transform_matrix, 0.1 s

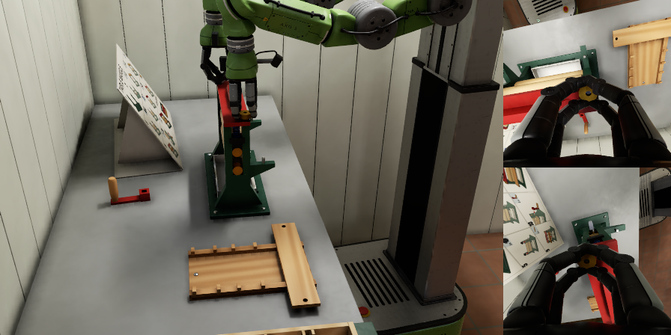R 549 -67 262, 0 0 -100, -94 34 0, 0, tips 20 -2 144, 18 3 145, -18 4 144, -18 -5 145. L 536 184 262, -4 2 -100, 32 95 1, 0, tips 21 2 144, 18 -4 146, -18 -1 144, -18 7 145. Base. Camera 785 1318 763, -20 -85 -49, -97 23 -1
right matrix: -0.335 -0.942 -0.004 0.549 -0.942 0.335 -0.002 -0.067 0.003 0.003 -1.000 0.262; gripper: 0.000; thumb: 0.020 -0.002 0.144; index: 0.018 0.003 0.145; middle: -0.018 0.004 0.144; ring: -0.018 -0.005 0.145
left matrix: -0.947 0.318 -0.038 0.536 0.317 0.948 0.020 0.184 0.042 0.007 -0.999 0.262; gripper: 0.000; thumb: 0.021 0.002 0.144; index: 0.018 -0.004 0.146; middle: -0.018 -0.001 0.144; ring: -0.018 0.007 0.145
base: 0.000 0.000 0.000

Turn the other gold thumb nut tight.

right matrix: -0.739 -0.674 -0.005 0.549 -0.674 0.739 0.001 -0.067 0.003 0.004 -1.000 0.263; thumb: 0.018 0.007 0.139; index: 0.018 -0.016 0.134; middle: -0.018 -0.013 0.135; ring: -0.018 0.014 0.135
left matrix: -0.688 0.726 -0.019 0.538 0.725 0.688 0.033 0.185 0.037 0.009 -0.999 0.263; thumb: 0.019 -0.008 0.139; index: 0.018 0.018 0.134; middle: -0.018 0.015 0.134; ring: -0.018 -0.013 0.135
